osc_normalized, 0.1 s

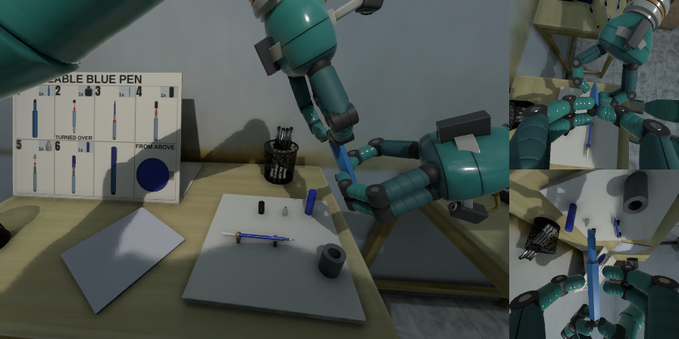R 422 -89 154, 37 80 -47, -93 33 -16, 22, tips 0 -20 130, 12 18 131, -12 19 131. L 420 -68 210, -1 -48 -88, -100 -7 5, 3, tips 0 11 129, 12 -8 130, -12 -9 130. Base. Head 6 32. Camera 197 9 296, 85 9 -52, 10 -99 0

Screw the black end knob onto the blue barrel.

[0.000, 0.001, 0.003, 0.000, 0.000, 0.000, 0.66, 0.000, 0.000, 0.000, 0.000, 0.000, 0.000, 0.000, 0.000, 0.000, 0.000, 0.000, 0.000, 0.000, 0.000, 0.000, 1.00, 0.000, 0.000, 0.000, 0.000, 0.000, 0.000, 0.000, 0.000, 0.000, 0.000, 0.000, 0.000, 0.000, 0.000]
